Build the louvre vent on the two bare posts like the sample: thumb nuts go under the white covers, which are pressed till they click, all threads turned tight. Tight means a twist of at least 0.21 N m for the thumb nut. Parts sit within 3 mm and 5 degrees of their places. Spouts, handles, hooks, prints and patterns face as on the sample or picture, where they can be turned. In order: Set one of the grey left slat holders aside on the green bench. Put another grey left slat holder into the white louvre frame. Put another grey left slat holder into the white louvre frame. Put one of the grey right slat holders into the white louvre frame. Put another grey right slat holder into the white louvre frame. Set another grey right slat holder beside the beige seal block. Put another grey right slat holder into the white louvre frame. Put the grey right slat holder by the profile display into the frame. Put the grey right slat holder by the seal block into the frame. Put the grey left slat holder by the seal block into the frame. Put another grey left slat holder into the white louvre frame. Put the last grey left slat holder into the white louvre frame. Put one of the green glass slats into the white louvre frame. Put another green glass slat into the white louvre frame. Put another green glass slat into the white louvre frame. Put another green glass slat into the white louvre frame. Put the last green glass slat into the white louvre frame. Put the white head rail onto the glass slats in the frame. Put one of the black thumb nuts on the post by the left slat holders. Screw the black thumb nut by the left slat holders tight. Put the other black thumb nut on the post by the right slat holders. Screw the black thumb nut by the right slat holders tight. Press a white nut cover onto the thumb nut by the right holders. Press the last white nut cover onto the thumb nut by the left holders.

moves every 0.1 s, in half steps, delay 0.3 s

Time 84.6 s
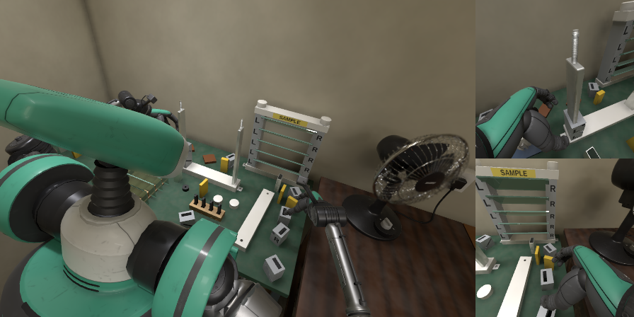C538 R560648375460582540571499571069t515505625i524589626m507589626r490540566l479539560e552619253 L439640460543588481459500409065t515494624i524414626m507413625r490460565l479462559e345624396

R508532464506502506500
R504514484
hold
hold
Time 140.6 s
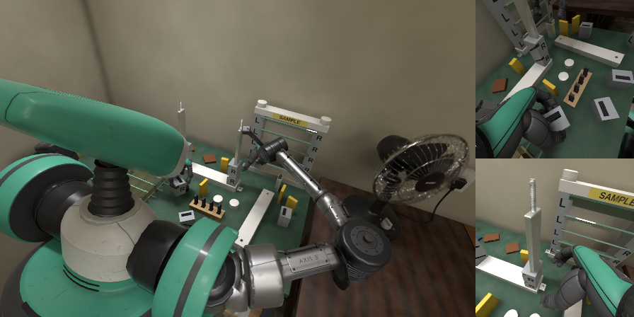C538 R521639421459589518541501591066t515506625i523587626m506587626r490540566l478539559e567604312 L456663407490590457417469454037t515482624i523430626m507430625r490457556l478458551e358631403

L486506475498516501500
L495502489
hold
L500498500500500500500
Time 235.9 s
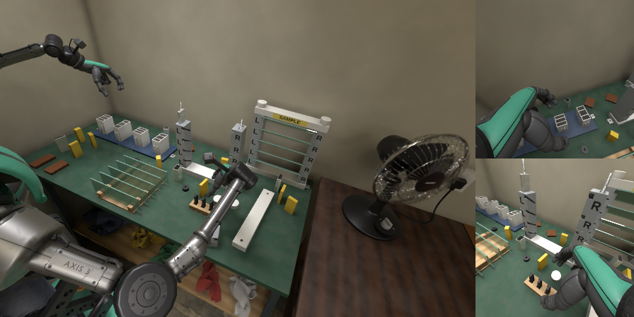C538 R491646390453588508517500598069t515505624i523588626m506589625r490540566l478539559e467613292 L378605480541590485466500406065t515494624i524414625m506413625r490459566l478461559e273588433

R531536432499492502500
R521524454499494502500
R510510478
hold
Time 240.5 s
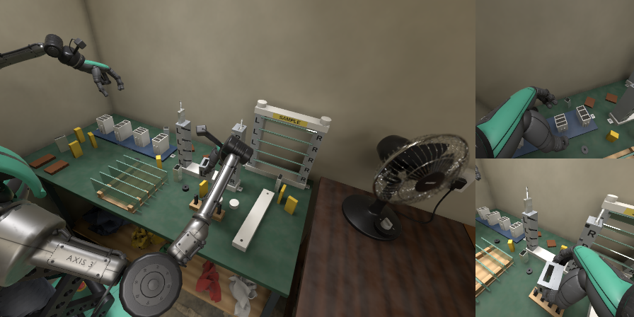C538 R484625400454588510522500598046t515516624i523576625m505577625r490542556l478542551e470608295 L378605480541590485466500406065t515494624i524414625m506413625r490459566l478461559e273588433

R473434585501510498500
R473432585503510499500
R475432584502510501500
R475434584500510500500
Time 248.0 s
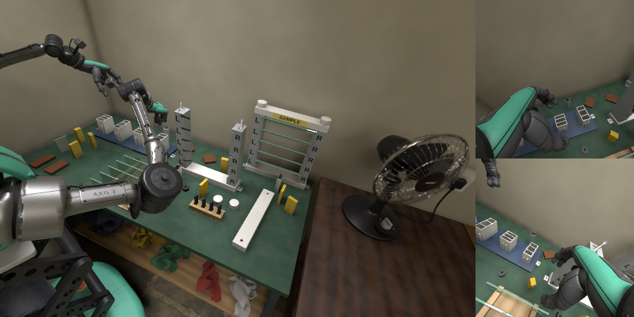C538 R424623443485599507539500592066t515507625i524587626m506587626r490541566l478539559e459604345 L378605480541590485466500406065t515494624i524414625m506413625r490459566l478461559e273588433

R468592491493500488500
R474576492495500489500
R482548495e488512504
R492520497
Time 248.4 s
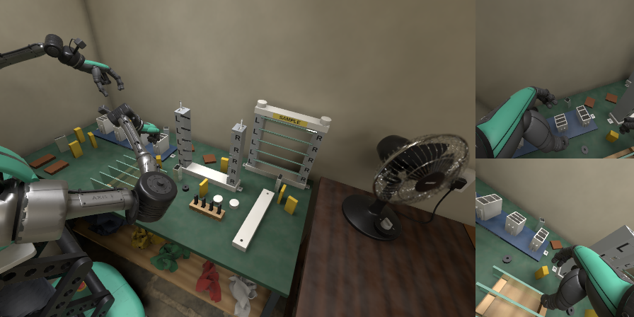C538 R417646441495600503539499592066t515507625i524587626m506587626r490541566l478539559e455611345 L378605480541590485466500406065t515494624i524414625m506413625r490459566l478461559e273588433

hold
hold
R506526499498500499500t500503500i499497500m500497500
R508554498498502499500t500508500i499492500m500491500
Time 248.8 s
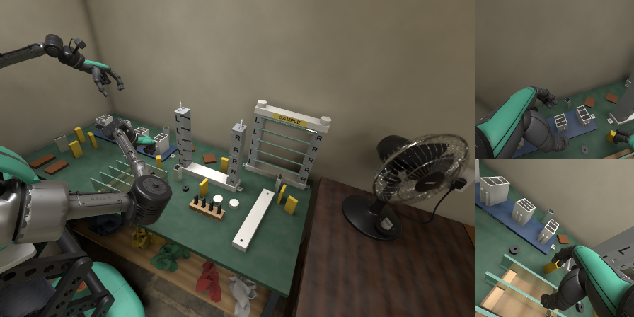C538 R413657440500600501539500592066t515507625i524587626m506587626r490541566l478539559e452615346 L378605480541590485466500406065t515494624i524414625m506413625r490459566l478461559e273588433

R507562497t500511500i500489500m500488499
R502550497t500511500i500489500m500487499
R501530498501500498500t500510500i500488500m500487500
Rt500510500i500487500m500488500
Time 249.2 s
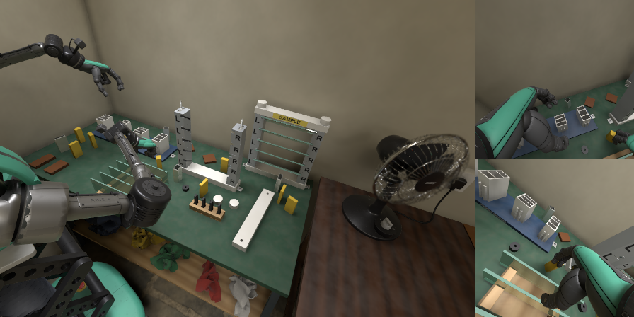C538 R414663440500600500540500592060t515510625i523584626m506584626r490541566l478539559e451617345 L378605480541590485466500406065t515494624i524414625m506413625r490459566l478461559e273588433

Rt500510500i500494500m500495500
Rt500503500i500495500m500496500
Rt500504500
Rt500503499i500496499m500497499
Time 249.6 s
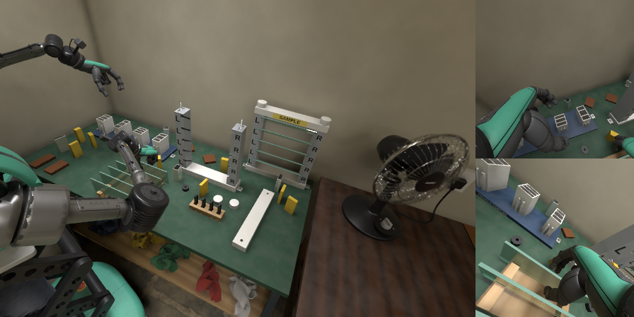C538 R415670440501600500540500592031t515523625i524569626m506567626r490541566l478539559e450619344 L378605480541590485466500406065t515494624i524414625m506413625r490459566l478461559e273588433

Rt500501500i500498500m500498500
Rt500505500i500494500m500495500
hold
Rt500505500i500494500m500495500
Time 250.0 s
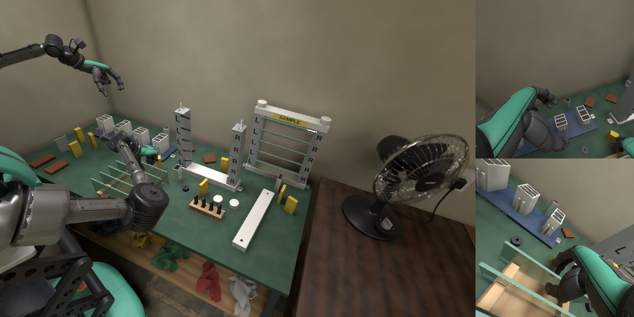C538 R415670440501600500540500592020t515529625i524564626m506563625r490541566l478539559e450619344 L378605480541590485466500406065t515494624i524414625m506413625r490459566l478461559e273588433

Rt500505500i500494500m500495500
Rt499505500i500494500m500495500
Rt499505500i500494500m500495500
Rt500502499i500497499
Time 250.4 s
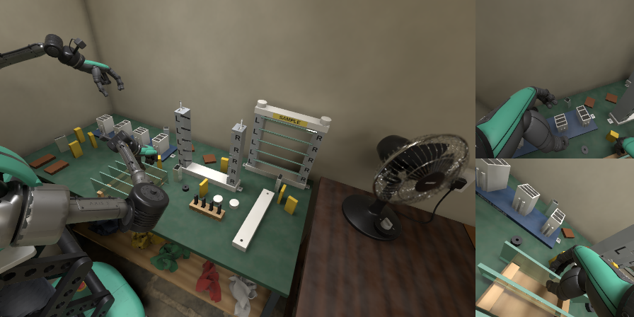C538 R415670440501600500540500592010t516533625i524558626m506558625r490541566l478539559e450619344 L378605480541590485466500406065t515494624i524414625m506413625r490459566l478461559e273588433

Rt501508497i499495498m500497498r500500499
Rt502515495i498493497m500495497r500500497l501500497
Rt502519493i497492496m499494496
R500488500r500500497
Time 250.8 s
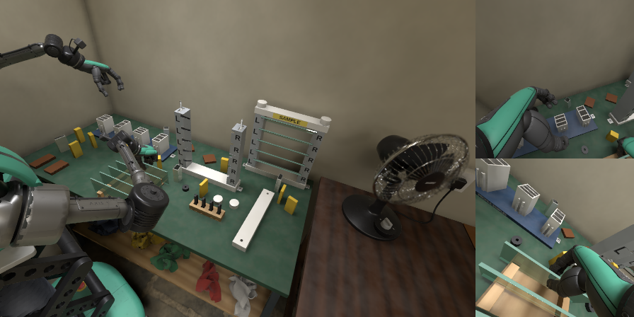C538 R415670440501600500540500592003t515536625i524553626m506553626r490541566l478539559e450619344 L378605480541590485466500406065t515494624i524414625m506413625r490459566l478461559e273588433

R500458500i498490496m499492496r500500497l501501498
R500428500l501501498e515472510
R500412500r500500497l500500498e517464514
R506412499501500498500i497490496l500500498e515466510
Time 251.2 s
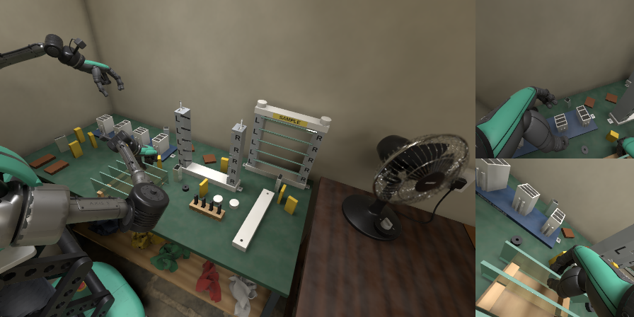C538 R415669440501600500540500592000t515538624i523553626m506553625r490540563l479539557e450619344 L378605480541590485466500406065t515494624i524414625m506413625r490459566l478461559e273588433

R518416495507500497500r500501497l500500498e521472497
R534436489514500493500e531482475
R555472481524500489500r500501498l500501498e538496446
R570500477530502487500e540508425
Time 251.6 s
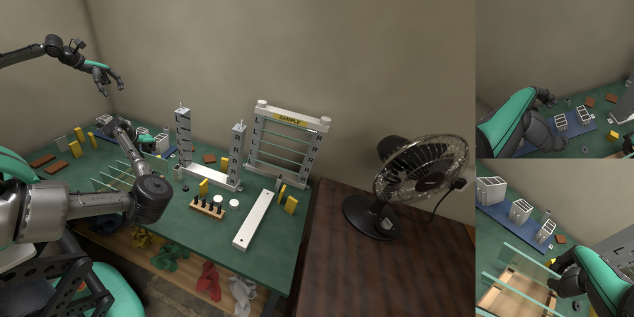C538 R415653440501600501540499592000t515538624i525552626m506553625r490540560l479540554e453613346 L378605480541590485466500406065t515494624i524414625m506413625r490459566l478461559e273588433

R577514474533502486500r500501498e536512416
R574516475534500484500e530512414
R573514476533500483500
R573516476533500483500
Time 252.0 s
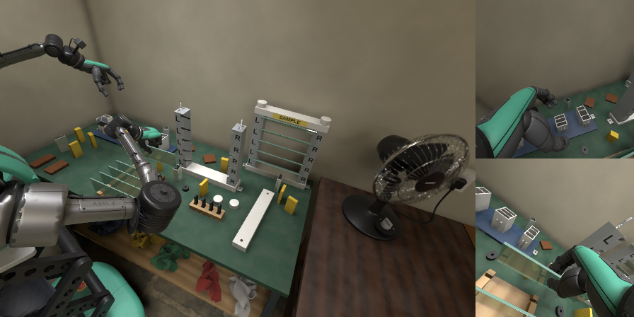C538 R426645437509598517540481590000t515538624i525552626m506553625r490541557l478541552e461612336 L378605480541590485466500406065t515494624i524414625m506413625r490459566l478461559e273587433

R574514475533500483500
R574514475533500483500
R575514477534500484500e500510435
R575516477534500484500e495512442
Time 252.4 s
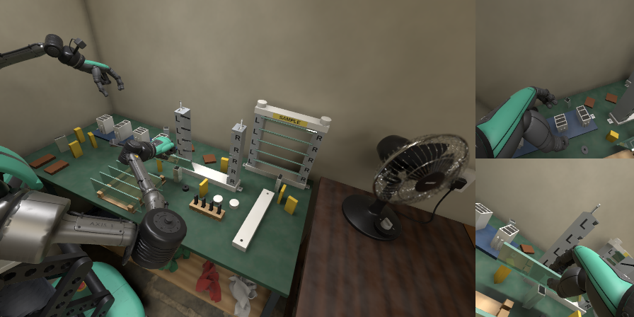C538 R443648433520589540537455582000t515538624i525552626m506553625r490542556l478541551e466614318 L378605480541590485466500406065t515494624i524414625m506413625r490459566l478461559e273587433

R575516477533500483500e490516450
R569516479530500484500e486518460
R557514483526500486500e488514475
R539508488518500490500
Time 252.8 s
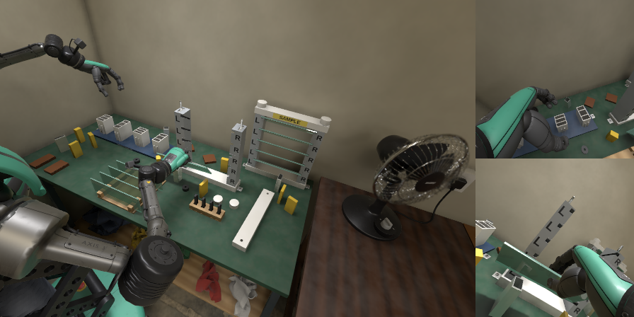C538 R459651429530574561530433568000t515538624i525552626m506553625r490542556l478541551e466617303 L378605480541590485466500406065t515494624i524414625m506413625r490459566l478461559e273588433

R519502493511500495500
hold
hold
hold
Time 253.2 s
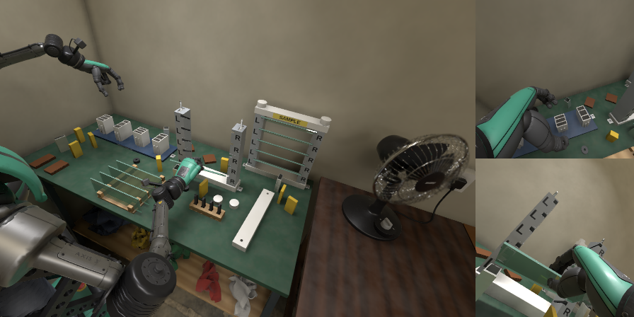C538 R472654426536559573523419554000t515538624i525552626m506553625r490542556l478541551e464619297 L378605480541590485466500406065t515494624i524414625m506413625r490459566l478461559e273588433

R504498508501504503500t504517494i496490496r499501500l500501499
R508500513501506506500
R511502517504508505500
R509502515504508505500
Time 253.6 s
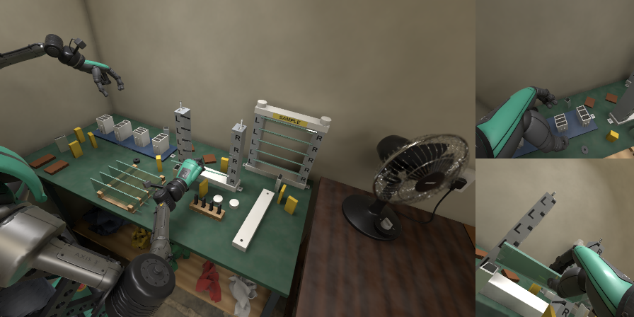C538 R473654425536557574522418553000t515538624i525552626m506553625r490542556l478541551e464620297 L378605480541590485466500406065t515494624i524414625m506413625r490459566l478461559e273588433

R507504512
R505506511
R502506511
R501504510
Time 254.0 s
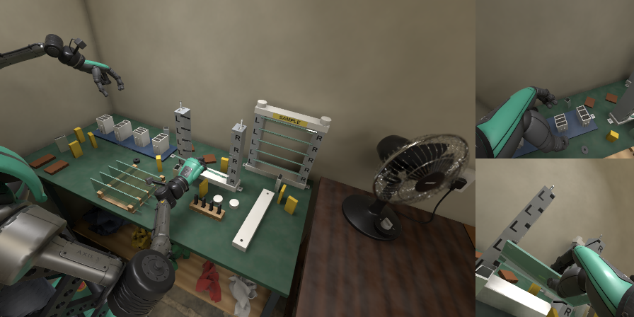C538 R475655429538557573528418550000t515538624i523553626m506553625r489543556l478542551e462622301 L378605480541590485466500406065t515494624i524414625m506413625r490459566l478461559e273588433

R501506510
R501506510
R503510509502498501500
R506512509501496503500
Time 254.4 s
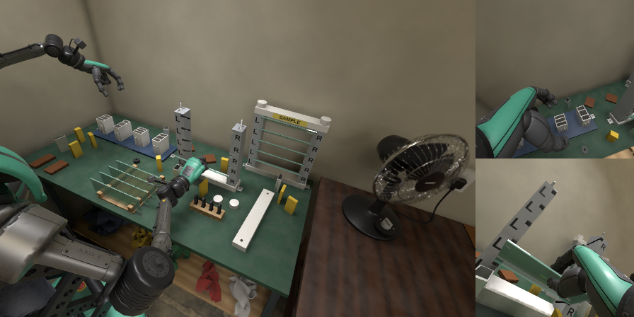C538 R476656431538557573529418550000t515538624i523552626m506553626r489543556l478542551e462623303 L378605480541590485466500406065t515494624i524414625m506413625r490459566l478461559e273588433

R507516507501496503500
R511522509501496503500
R511522509
Rt502517494
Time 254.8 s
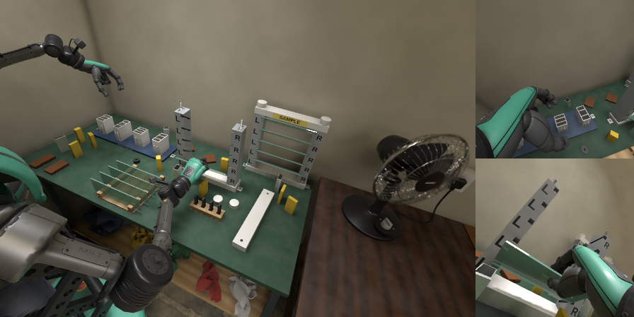C538 R476658433536557574529418550000t515538624i523552626m506553626r489543556l478542551e461624305 L378605479541590485466500406065t515494624i524414625m506413625r490459566l478461559e273588433

hold
Ri499492497
R499498504
R496488492
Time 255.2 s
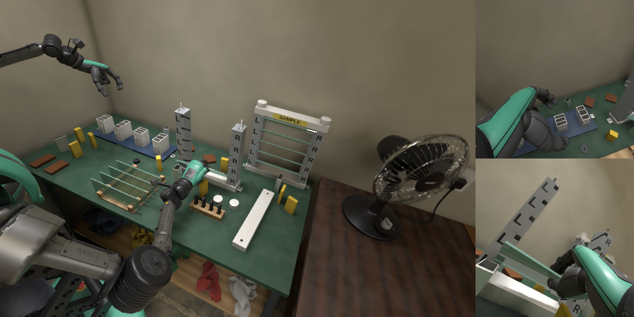C538 R477660433534557574529418550000t514537624i523551625m506553625r489543556l478542551e461625305 L378605479541590485466500406065t515494624i524414625m506413625r490459566l478461559e273588433

R490480482
R486478474
R487478472
R489476476499504497500
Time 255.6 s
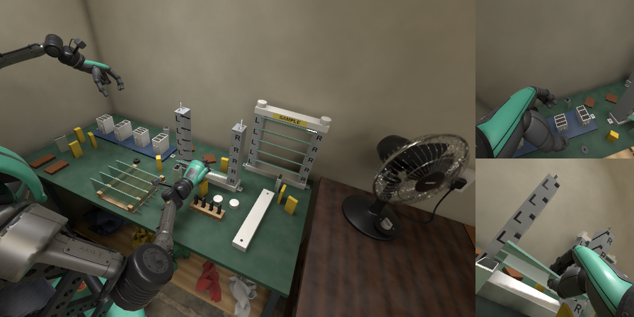C538 R477660433534558574529418550000t514537624i523551625m506553625r489543556l478542551e461624305 L378605480541590485466500406065t515494624i524414625m506413625r490459566l478461559e273588433

R492478480499508494500
R493484488497512493500
R497490498496512492500
R499494502497508493500
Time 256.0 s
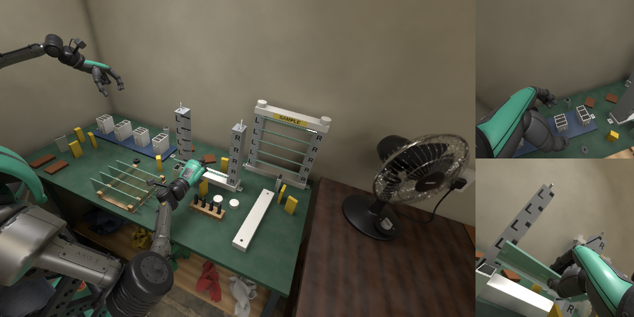C538 R475656428535558574529418550000t514537624i524551626m506553625r489543556l478542551e462622299 L378605480541590485466500406065t515494624i524414625m506413625r490459566l478461559e273588433

R500496500e503496507
Rt503519493i498491496m500493496
hold
R500500500
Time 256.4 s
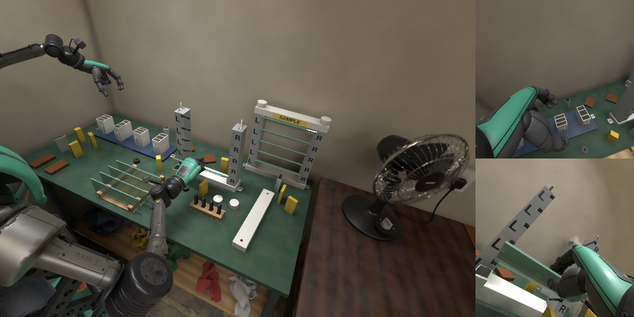C538 R474653426544557569528418550000t514537624i524551626m506553625r489543556l478542551e462623299 L378605480541590485466500406065t515494624i524414625m506413625r490459566l478461559e273588433

R503500507
R504502512502498501500
R506504513
R504506512500498500500
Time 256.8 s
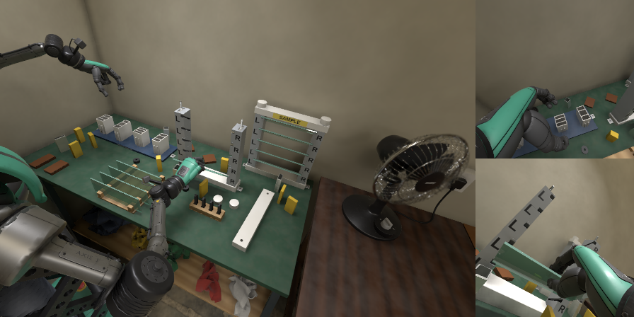C538 R474653426544557569528418550000t515537624i524551625m506553625r489543556l478542551e462622300 L378605480541590485466500406065t515494624i524414625m506413625r490459566l478461559e273587433

R505506511
R502506511
R501506510
R499504509
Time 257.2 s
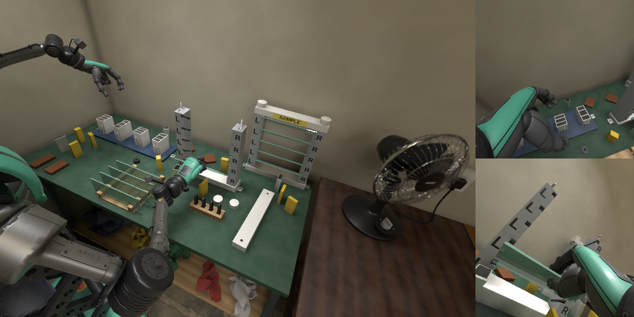C538 R475655429543557570528418550000t515537624i524551625m506553625r489543556l478542551e462623302 L378605480541590485466500406065t515494624i524414625m506413625r490459566l478461559e273587433

R500504507
R502506508502498501500t504519493
R503510509501496503500
R506512509501496503500
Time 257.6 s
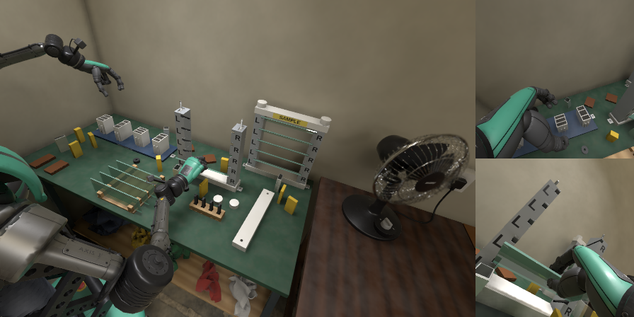C538 R476656431543557570528418550000t515537624i524551625m506553625r489543556l478542551e461624304 L378605480541590485466500406065t515494624i524414625m506413625r490459566l478461559e273587433

R506514506501496503500
R506516506501496503500
hold
R502502501
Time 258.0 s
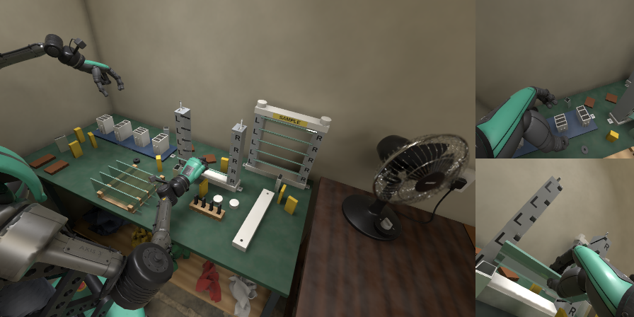C538 R477659433541558571528418550000t515537624i524551625m506553625r489543556l478542551e460625306 L378605480541590485466500406065t515494624i524414625m506413625r490459566l478461559e273587433

hold
hold
R503506507497500501500
R506512513493500503500
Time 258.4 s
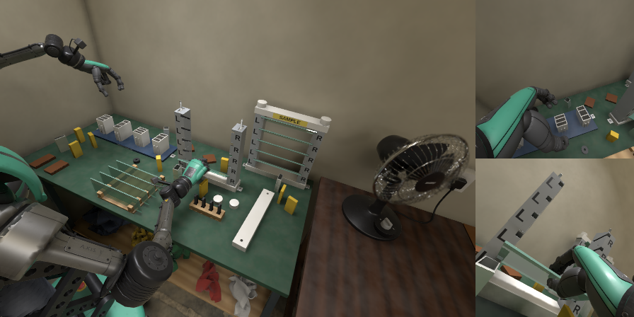C538 R477661434538558572528418550000t516537624i524551625m506553625r489543556l478542551e460625307 L378605480541590485466500406065t515494624i524414625m506413625r490459566l478461559e273587433

R508516517489500505500
R507516519489500505500
R508514517492500504500
R506514513493500503500t504519493i497490496
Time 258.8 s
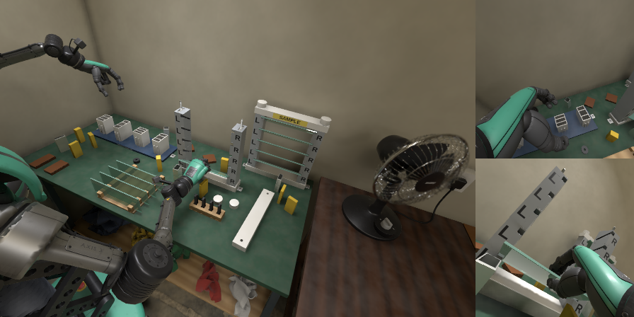C538 R478663436538561570529421553000t516537624i524551625m506553625r489543556l478542551e460626308 L378605480541590485466500406065t515494624i524414625m506413625r490459566l478461559e273587433

R505512511
R503510509
hold
R502506501m500494498
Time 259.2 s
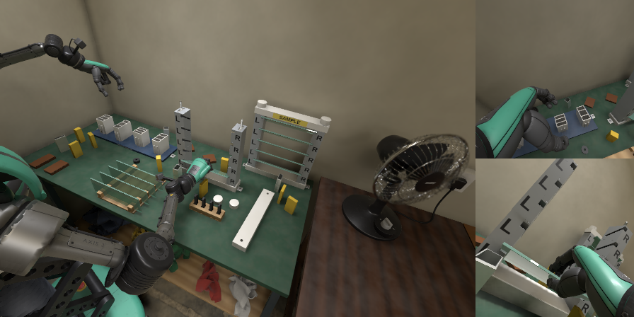C538 R480666440536565567531424557000t516537624i525552626m506553625r489543556l478542551e459626312 L378605480541590485466500406065t515494624i524414625m506413625r490459566l478461559e273587433

hold
hold
R502500501
hold
hold
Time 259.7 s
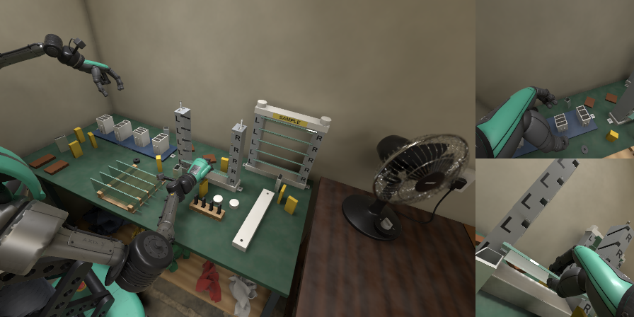C538 R480666440536565567531424557000t516537624i525552626m507553625r489543556l478542551e459626314 L378605479541590485466500406065t515494624i524414625m506413625r490459566l478461559e273587433

hold
R500500500
hold
hold
hold
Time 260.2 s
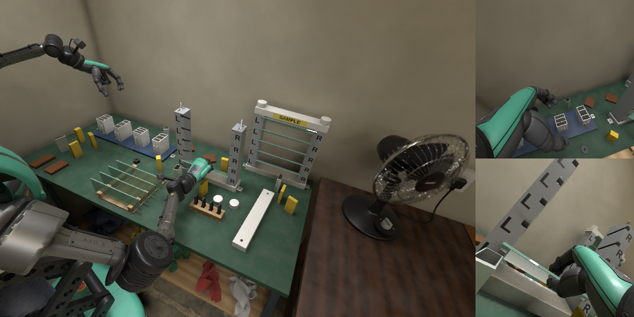C538 R480666440536566566532424557000t516537625i525552626m507553625r489543556l478542551e459626314 L378605480541590485466500406065t515494624i524414625m506413625r490459566l478461559e273587433

hold
R500500500
hold
Ri496489495
hold
Rt502511497i498494498m499497499
Rt500501500i501499500m500499500
Rt500499500i501501500m500501500
Rt500499500i500502500m500502500
Rt500499500i500502500m500503500
Rt500498500i500503500m500503500
Rt500493500i500510500m500508500r500499502l500499501
Rt500495500r500500504l501498505
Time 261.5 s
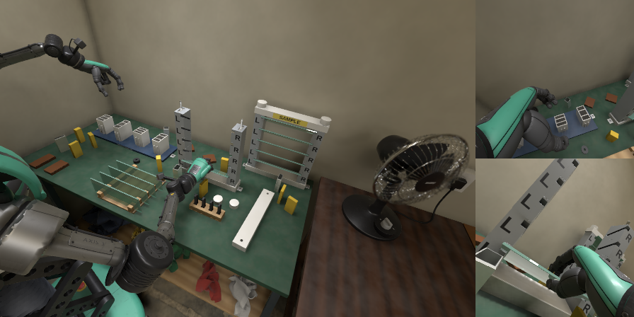C538 R480666440536566566532425558004t516535625i525554626m507555625r489543556l478542551e459626314 L378605480541590485466500406065t515494624i524414625m506413625r490459566l478461559e273587433

Ri499506500r500499504l500498504
Rr500498506l501498504
Rr500498505l501499504
Rt499501500r500499504l501500504
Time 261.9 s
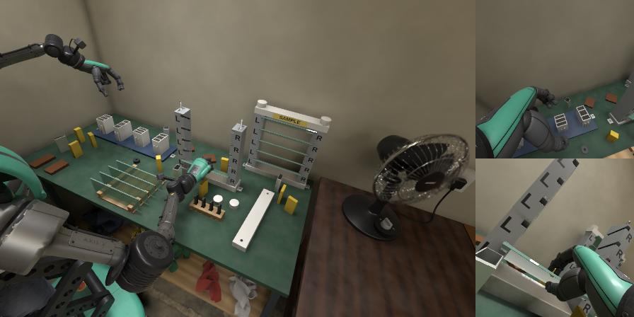C538 R480666440536566566532425558018t516530625i524563626m507562625r490542559l478540553e459626314 L378605480541590485466500406065t515494624i524414625m506413625r490459566l478461559e273587433

R494490491m499500500
R485476471r500500502l500500502
R468466462493500503500
R441466466485498509500
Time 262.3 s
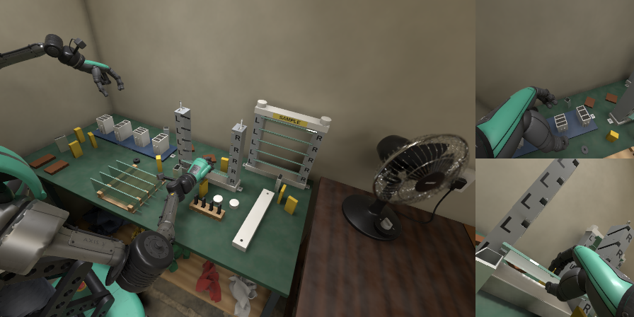C538 R480666440536566566532425558018t515530625i524563626m507563625r490540565l479539558e459626314 L378605480541590485466500406065t515494624i524414625m506413625r490459566l478461559e273587433

R419472478477496513500e521472490
R410482491471496515500e517474514
R406492500468496515500e511482531
R403494501467496517500e504488541
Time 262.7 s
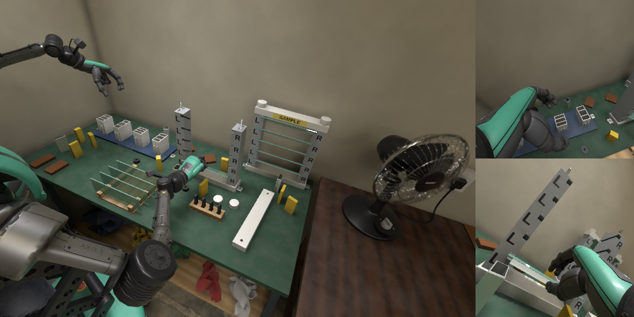C538 R470660433532572562534430563018t515531625i524563626m506563626r490540566l478539560e462623307 L378605480541590485466500406065t515494624i524414625m506413625r490459566l478461559e273587433

R405494499467496517500e500490548
R405492499467496517500e495492554
R405492499466496516500
R406492500467496514500
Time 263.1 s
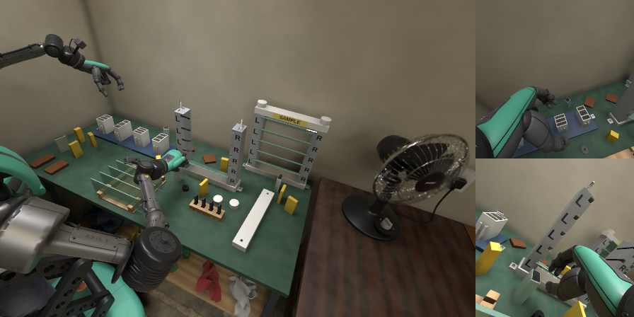C538 R450659432522587544539451578018t515531625i524563626m506563626r490540566l478539560e464619312 L378605480541590485466500406065t515494624i524414625m506413625r490459566l478461559e273587433

R408492502468496515500
R408494502468496515500
R413494500470496513500e469498568
R428496500473496511500e471496558
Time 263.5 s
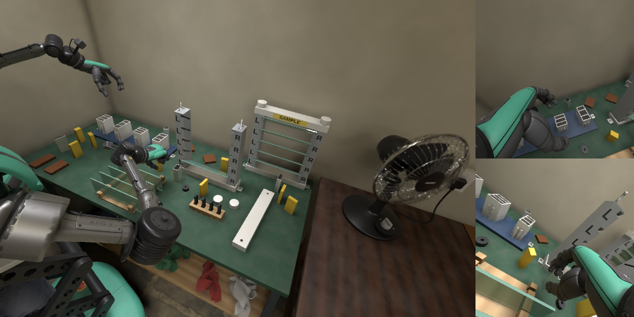C538 R429658431511597522541475588018t515531625i524563626m506563626r490540566l478539560e462618324 L378605480541590485466500406065t515494624i524414625m506413625r490459566l478461559e273587433

R451496501483498508500e479496539
R477498502
hold
R501500498500500500500
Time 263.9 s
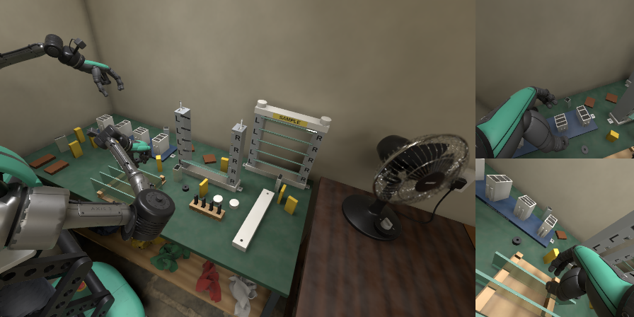C538 R412657430501600502539498592018t515531625i524563626m506563626r490540566l478539560e455618338 L378605480541590485466500406065t515494624i524414625m506413625r490459566l478461559e273587433

hold
R503512499
R503538499500502500500
R503558499
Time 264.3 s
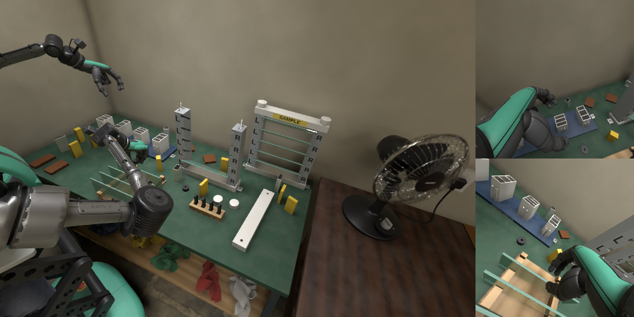C538 R410657430500600500539500592018t515531625i524563626m506563626r490540566l478539560e454618340 L378605480541590485466500406065t515494624i524414625m506413625r490459566l478461559e273587433

R503558499
R501544498
R498522499
R500504500500502500500
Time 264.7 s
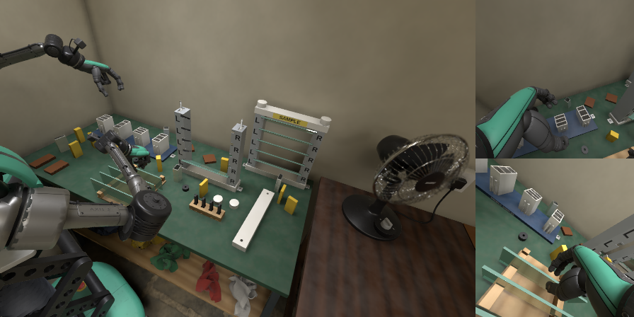C538 R410666430500600500540500592018t515531625i524563626m506563626r490540566l478539560e453621339 L378605480541590485466500406065t515494624i524414625m506413625r490459566l478461559e273587433

hold
hold
Rt500507500i500494500m500495500
hold
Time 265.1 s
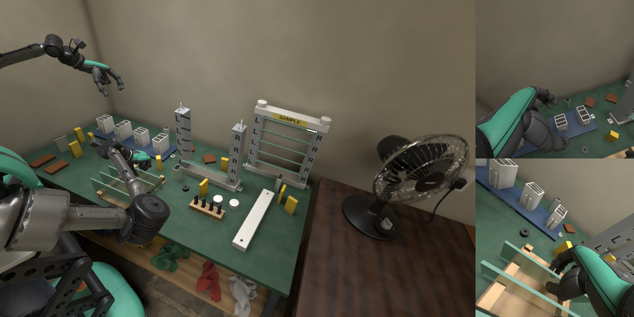C538 R411670430500600500541500591018t515531625i524563626m506563626r490540566l478539560e452623338 L378605480541590485466500406065t515494624i524414625m506413625r490459566l478461559e273587433

Rt500507499i500493499m500494499
Rt500507499i500493499m500494499
Rt500506500i500494500m500495500
Rt500500499i499500500m500496500
Rt501507497i499498498m500499499r500500499l501500499
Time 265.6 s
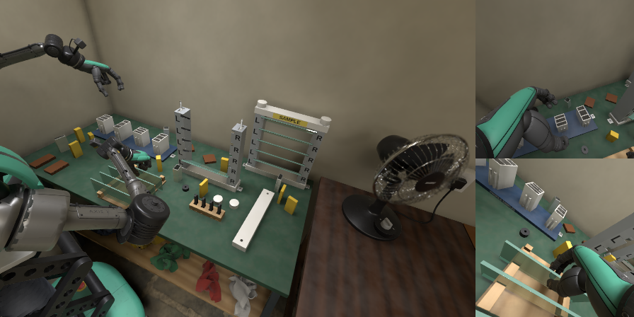C538 R411670430500600500541500591006t515537625i524557626m506558625r490540566l478539560e452623338 L378605480541590485466500406065t515494624i524414625m506413625r490459566l478461559e273587433

Rt502514494i498495497m500497497r500500497l501500497
Rt502519493i499492497m500494496
Rr500500497l501500497
R500484500t502516494r500500497l501501497
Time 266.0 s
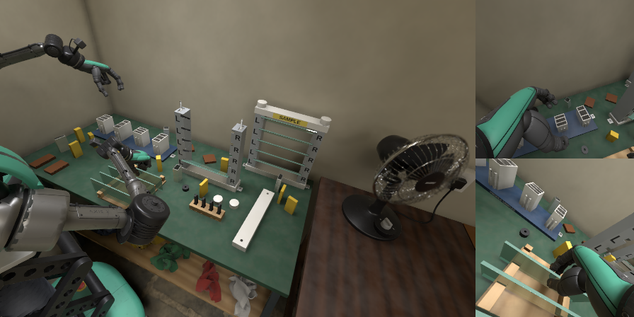C538 R410670430500600500541500591003t515537625i523555626m506555626r490540566l478539560e452623338 L378605480541590485466500406065t515494624i524414625m506413625r490459566l478461559e273587433

R500454500
R502428501r500500497l500500498e514472514
R502412501r500501497l500500498
R507410500503500499500
